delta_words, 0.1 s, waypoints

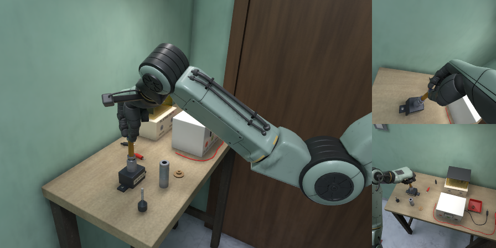R -121 326 572, -8 99 14, -45 -16 88, 4, tips 19 45 149, 32 70 151, 8 67 148, -14 48 80. Camera 484, 3 45 89, 100 -6 0

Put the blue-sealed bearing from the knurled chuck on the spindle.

R right 1 down 24 near 1 tipaway 1 close 4t501506498i499495498m500499501r500500496
